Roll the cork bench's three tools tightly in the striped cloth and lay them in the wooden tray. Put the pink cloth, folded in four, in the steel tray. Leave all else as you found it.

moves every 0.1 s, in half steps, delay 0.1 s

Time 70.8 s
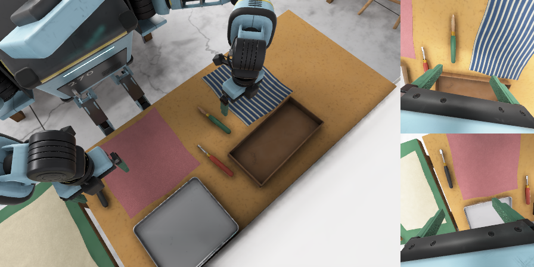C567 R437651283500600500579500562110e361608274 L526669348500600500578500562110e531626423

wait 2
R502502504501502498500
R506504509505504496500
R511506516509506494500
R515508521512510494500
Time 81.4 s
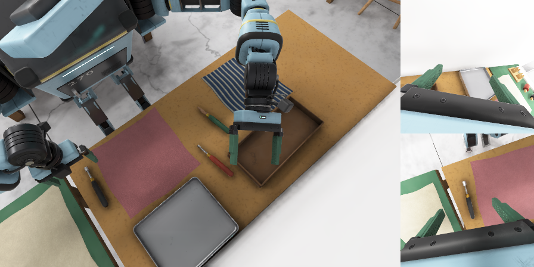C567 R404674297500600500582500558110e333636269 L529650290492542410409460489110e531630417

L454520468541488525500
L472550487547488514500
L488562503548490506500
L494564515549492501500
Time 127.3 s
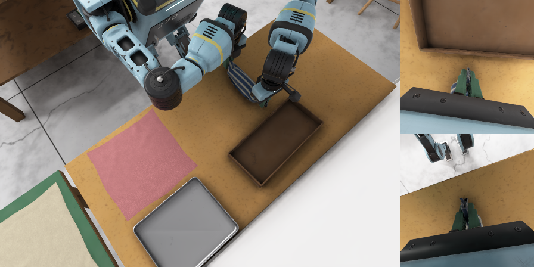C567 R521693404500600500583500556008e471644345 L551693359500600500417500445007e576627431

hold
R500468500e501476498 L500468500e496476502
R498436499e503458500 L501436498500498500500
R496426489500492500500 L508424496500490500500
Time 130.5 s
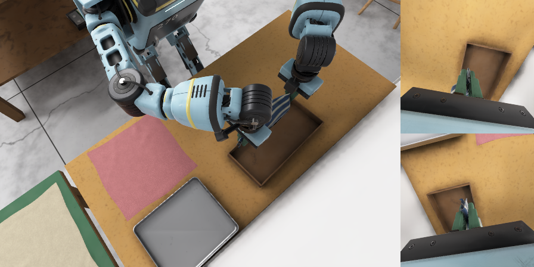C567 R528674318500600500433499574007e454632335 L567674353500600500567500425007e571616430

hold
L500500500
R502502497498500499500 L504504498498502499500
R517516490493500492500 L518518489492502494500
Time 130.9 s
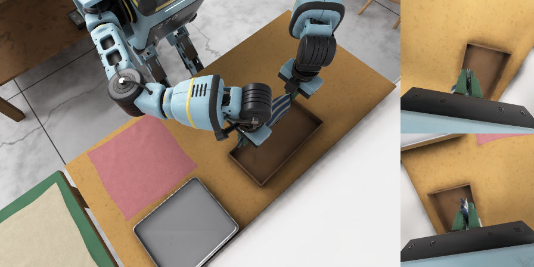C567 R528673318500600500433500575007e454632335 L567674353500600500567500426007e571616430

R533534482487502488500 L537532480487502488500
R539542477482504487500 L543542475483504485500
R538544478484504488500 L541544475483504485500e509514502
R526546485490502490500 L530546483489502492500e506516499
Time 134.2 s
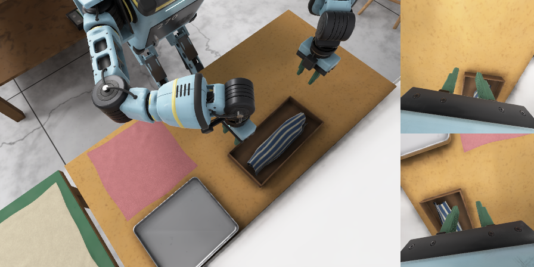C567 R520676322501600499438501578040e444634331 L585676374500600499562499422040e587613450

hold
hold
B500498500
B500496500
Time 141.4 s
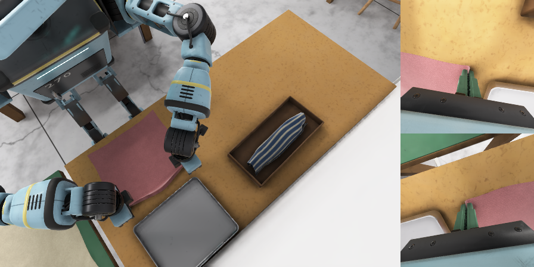C567 R436700273499600502442498581002e359646271 L483699308499600502558502419002e494625380

R489460514 L489460514498500499500e506470519
R489460514498500499500 L489462514496500499500e504466518
R493476510498500499500 L491478508e502478511
L498492503e500494503
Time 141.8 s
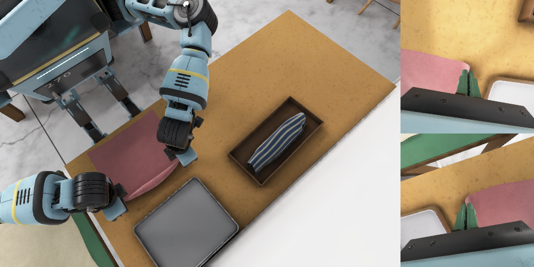C567 R434692276500600500442500581002e357643270 L481692311500600500558500419002e495619383

Le502502501
hold
hold
R485474524 L482476521
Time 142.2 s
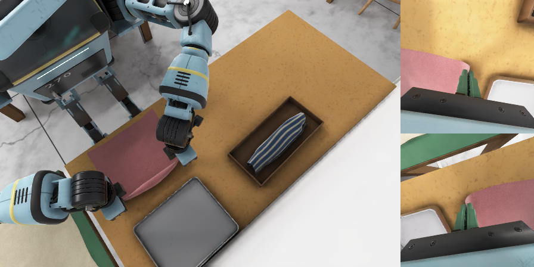C567 R434692277500600500442500581002e356642270 L481692311500600500558500419002e495618384

R468450546 L465450541
R460440558 L455438554
R458448561 L453448557e504454538
R455464564 L450466560
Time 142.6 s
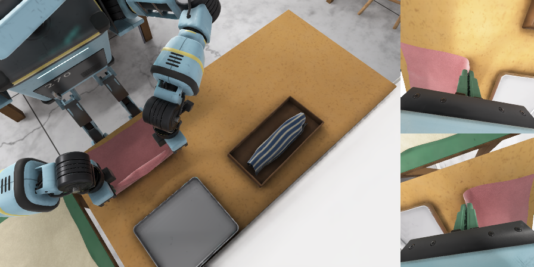C567 R427682286500600500442501581002e353639269 L473682320500600499558499419002e497613390

R452482569 L448482564503500500500
R449504572e481498496 L446504567
R451522570 L447522565
R454542563 L452540559e507500515
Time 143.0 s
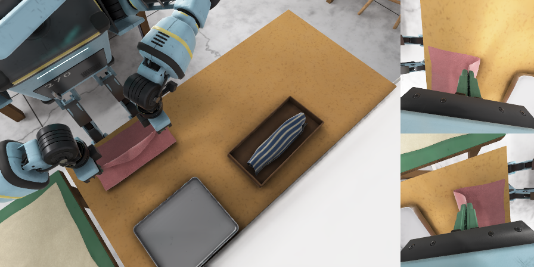C567 R416680301500600499442501581002e348637268 L462680333500600500558500419002e498606397

R460554558 L458550551e505506504
R464556548 L464554545e504510498
R471552543 L468554541
R474548535 L472550534
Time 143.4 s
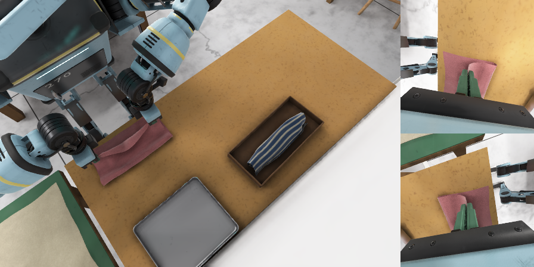C567 R408691312500600500442500581002e345643267 L453691344500600500558500419002e499607399

R479542529500500500510 L478542526500500500510
R488526516 L487524515
hold
hold
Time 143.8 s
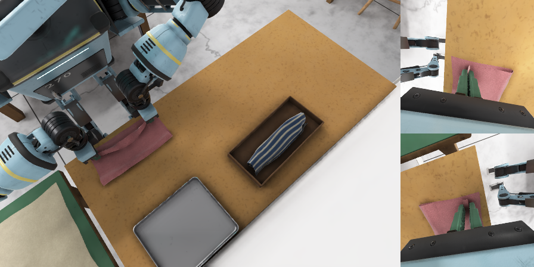C567 R404698317500600500442500581012e345648268 L449698349500600500558500419002e500611397

hold
hold
hold
hold
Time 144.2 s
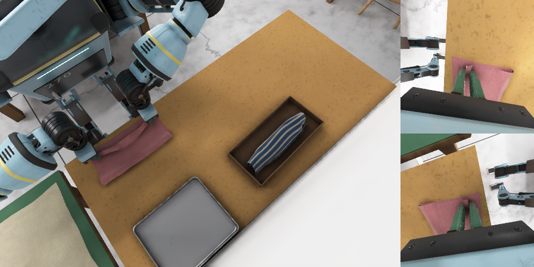C567 R404698317500600500442500581012e345648268 L449698349500600500558500419012e500611396

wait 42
R498500503500500500506 L498500503500500500506
R488500516 L490500517
R479498532500500500506 L480498530500500500506
R474496538 L473496537
R474490538 L473490537e496484505
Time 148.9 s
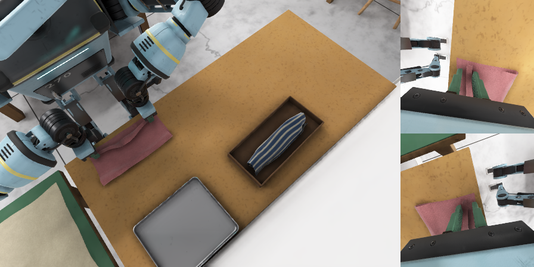C567 R402698321500600500442500581024e346648268 L447698352500600501558500419024e500611397

R479464529 L480464527e494468515
R492438514500496500500 L488438516500498500500e497464528
R521436485500484500500 L496434505500484500500e506486529
R550450460502470501503 L505450496500470500503e506498522
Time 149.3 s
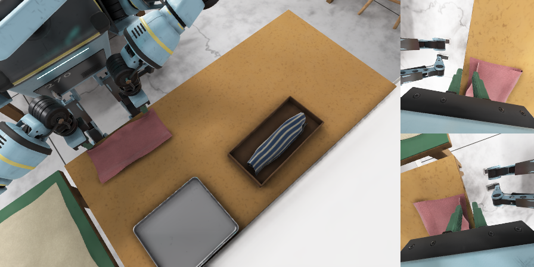C567 R398690326500600499441501581024e348644268 L442690358500600500559500419024e499605400

R562472459502464501500 L507474500500462500500
R562488473500462500500 L504490511500462500500
R562498486500462500500e539492511 L500496517500462500500
R563498489500462500500 L500498517500462500500e510514510
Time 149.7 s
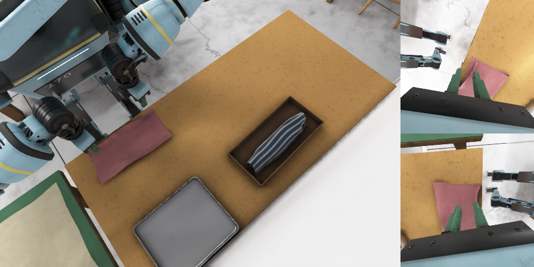C567 R410683319500600500423500564027e352641269 L443683359500600500577500436027e500604405

R563498492500462500500 L499498514500462500500e511520508
R564500495500462500504 L499500512500462500504
R564498497498462499500 L498498509500462500500
R563498499498462499500 L500498507500462500500
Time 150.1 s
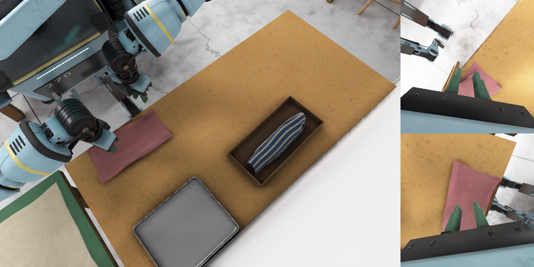C567 R423683318499600501408499540031e362639272 L443683362500600500592500461031e501606407

R563498502500462500500 L499498504500462500500
R562498503500462500503 L499498502500462500503
R562498506500462497500 L500498500500464500500
R561498508500462497500 L501498498500464500500
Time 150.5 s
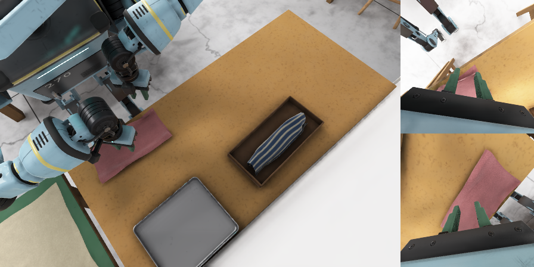C567 R437682318499600500401499512034e372639277 L443682363500600500599500489034e501605408

R559498511500462500500 L504498495500462500500
R558498513500462500503 L505498494500462500503
R558498516500462500500 L506498492500462500500e507520498
R557498517500462500500 L506498489500462500500e510524497
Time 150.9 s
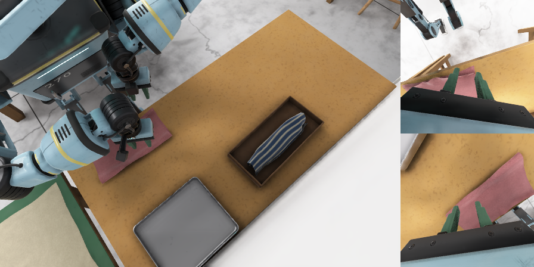C567 R450682320499600500401499483037e382638284 L443682362500600500599500517037e501604408

R554498518498462499500 L508498489500462500500
R553498519500462497503 L509498487500462500503
R552498521501462498500 L511498486500462500500
R547498520500466500500 L511498486500466500500
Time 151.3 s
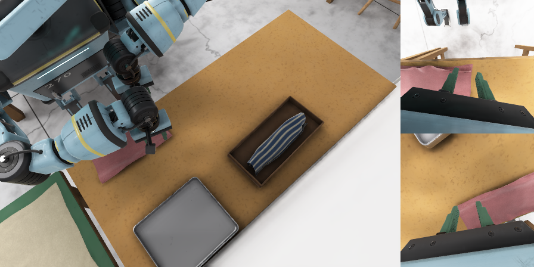C567 R462681324500600500410500456040e392637293 L445681360500600500590500544040e502607408

R529498511500478500500 L507498490500478500500
R509500504 L502500497
hold
hold
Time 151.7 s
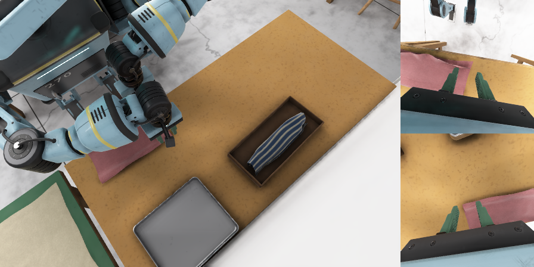C567 R468681327499600500419500441040e397636299 L447681358499600500581500559040e502606407

R495538521496498502500e504510505 L512538491498498503500
R489574539494496505500 L520576483495496506500
R491582536 L519584484496498505500
R496568519 L510570490e509534487
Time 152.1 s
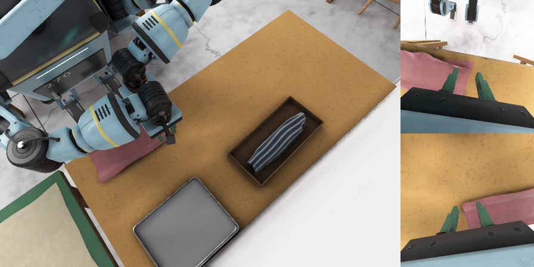C567 R467689331498600498420497440040e398639300 L449689356497600499580503560040e504612407

R497548508499500502500 L502546497497500500500
R498528503 L498526499
R502512501 L500512500
hold
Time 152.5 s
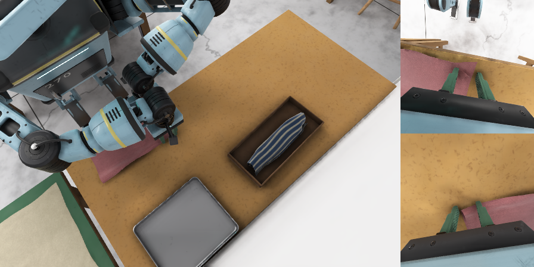C567 R466699334497600497420495440039e399645301 L450700355496600497580505560040e505617405

hold
R497508498500500500491 L497506498502500501490
R495506494500500500481 L494504495500500503480
R490506490 L492504494499500502500
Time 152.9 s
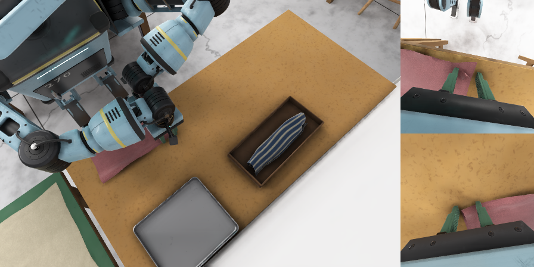C567 R467700334498600498420497440033e398645301 L450700355496600497580505560037e505618405

R488506489499500502490 L494504495500500500490
R488506489 L492504494500500500490
R492506491499500502494 L492506494500500500493
R492506491499500502494 L492506494500500500494
